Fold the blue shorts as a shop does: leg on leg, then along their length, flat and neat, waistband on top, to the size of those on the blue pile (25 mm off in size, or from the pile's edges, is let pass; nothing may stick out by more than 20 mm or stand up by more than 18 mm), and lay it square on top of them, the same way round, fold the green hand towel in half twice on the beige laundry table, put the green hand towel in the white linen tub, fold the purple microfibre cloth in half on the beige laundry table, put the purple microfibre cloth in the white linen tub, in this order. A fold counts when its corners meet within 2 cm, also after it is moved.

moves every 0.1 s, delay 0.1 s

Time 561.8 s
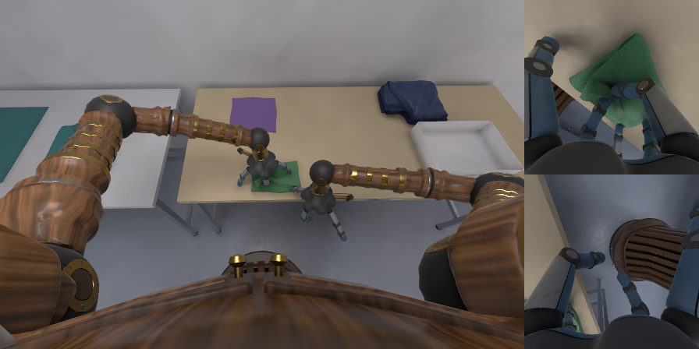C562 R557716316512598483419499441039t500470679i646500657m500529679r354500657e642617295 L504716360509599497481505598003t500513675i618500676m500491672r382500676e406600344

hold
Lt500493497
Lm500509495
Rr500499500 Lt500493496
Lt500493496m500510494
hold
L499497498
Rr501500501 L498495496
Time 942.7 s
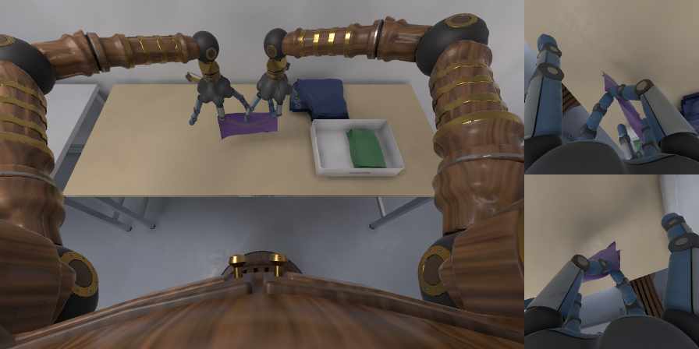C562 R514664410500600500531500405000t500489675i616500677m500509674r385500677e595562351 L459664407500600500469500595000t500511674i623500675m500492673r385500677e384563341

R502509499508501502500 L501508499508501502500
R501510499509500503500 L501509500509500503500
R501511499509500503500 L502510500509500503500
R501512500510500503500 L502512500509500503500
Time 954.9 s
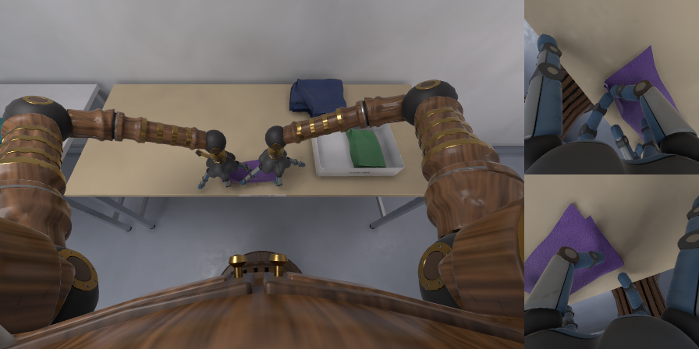C562 R514715363501600501529500404044t500468679i646500658m500532678r354500657e602592344 L460716359500600500470500595000t500510675i623500675m500492673r385500677e376590332

hold
hold
hold
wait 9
R502497499
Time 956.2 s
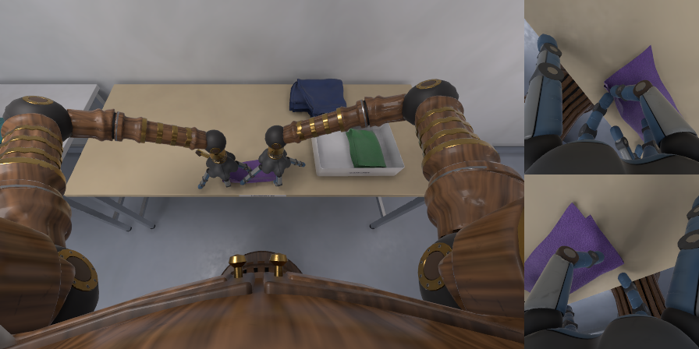C562 R514715363501600500530500404045t500467679i646500658m500532678r354500657e602592344 L460716359500600500470500595000t500510675i623500675m500492673r385500677e376590332

R504494499
R505493499
R505493499
R506492499500501500500
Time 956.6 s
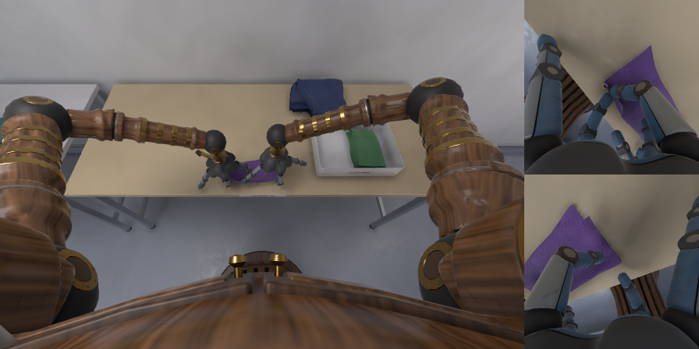C562 R516713363501600501530500404045t500467679i646500658m500532678r354500657e603590344 L460716359500600500470500595000t500510675i623500675m500492673r385500677e376590332

R507491499
R508491500500501500500
R508490500500502500500
R508490499 L500499499500502500500
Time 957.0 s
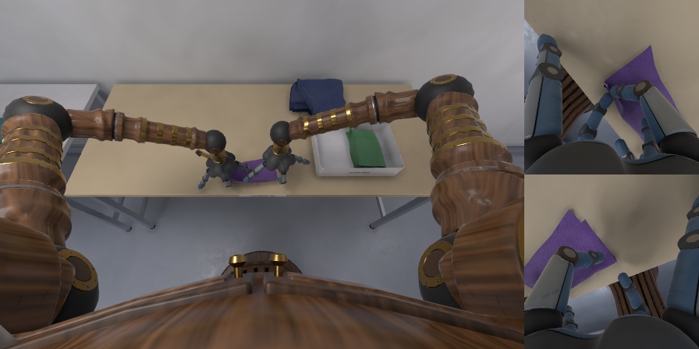C562 R519709363501600501528500404045t500467679i646500658m500532678r354500657e607588343 L460716359500600500470500595000t500510675i623500675m500492673r385500677e376590332

R509490499500502500500 L500499499500503500500
R510489500500502500500e506491499 L500499499500505500500
R510488500500503500500 L501500499500507500500
R512487501500504500500 L501500499500509500500
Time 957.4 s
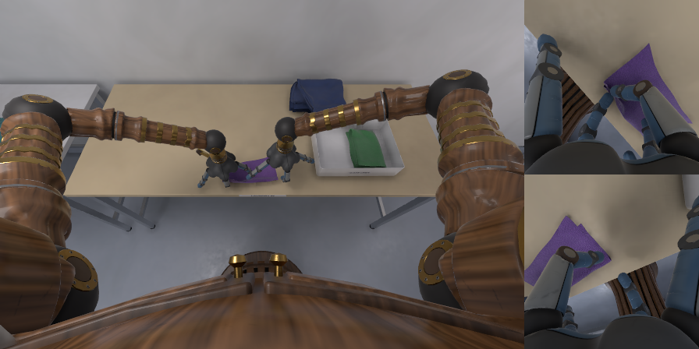C562 R523704363501600501525501403045t500467679i646500658m500532678r354500657e611584342 L460716359500600500476500597000t500510675i623500675m500492673r385500677e376589333

R513487502500504500500 L500499499501510500500
R512488503500505500500 L500499499501510500500
R509490504500507500500 L500499498500511500500
R504494507499508500500 L500499498500512500500
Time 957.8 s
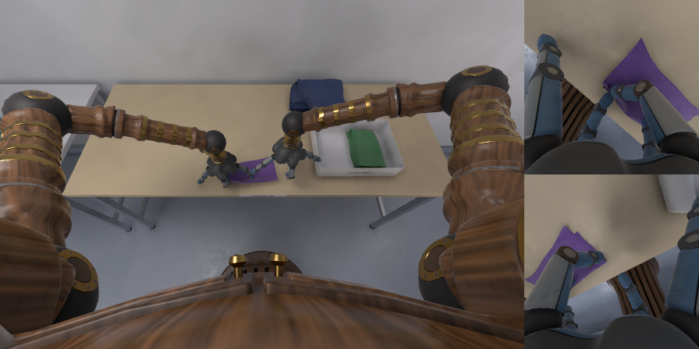C562 R528699364500600501517501401045t500467679i646500658m500532678r354500657e616580340 L460716359500600500491500600000t500510675i623500675m500492673r385500677e377587334

R500499511499508500500 L500499499500511500500
R497502514500509500500 L500500500500510500500
R496502515501509500500 L500500500500509500500
R495503513501507500500 L500499499500506500500
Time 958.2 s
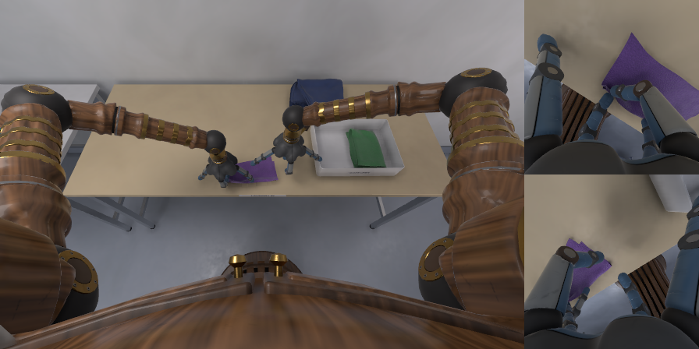C562 R528699370500600500504500400045t500467679i646500658m500532678r354500657e616581340 L460716359500600500508500600000t500510675i623500675m500492673r385500677e378585335

R493505509500504500500 L500499498500504500500
R491508507500503500500
R490510506
R490511505501502500500e485507506
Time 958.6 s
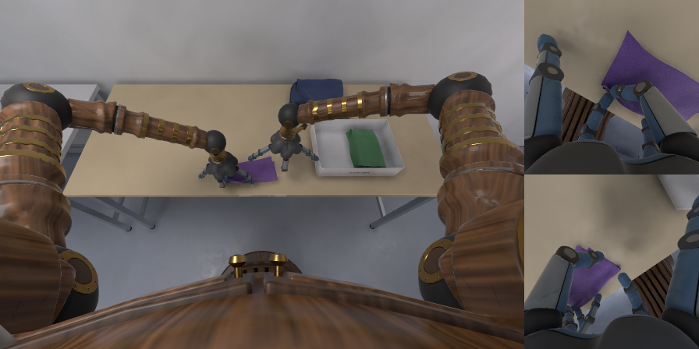C562 R525702375500600500497500400045t500467679i646500658m500532678r354500657e612585341 L460716359500600500513500599000t500510675i623500675m500492673r385500677e379584336

R490511503e486507505
R492510501500501500500
R492510499500501500500
R494510499
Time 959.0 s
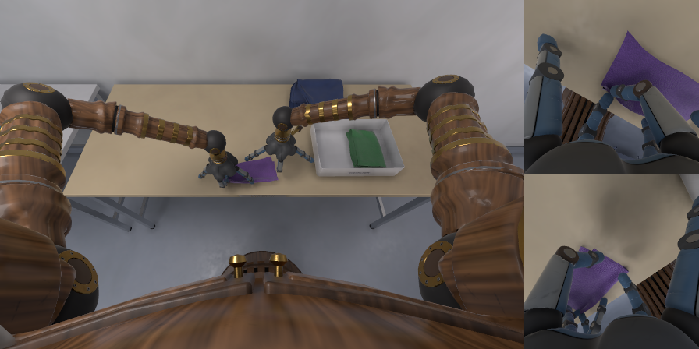C562 R521707376501600500495500400045t500467679i646500658m500532678r354500657e607588343 L460716359500600500513500599000t500510675i623500675m500492673r385500677e379584336

R494509499501501500500
R494509499
R495508498
R496507498
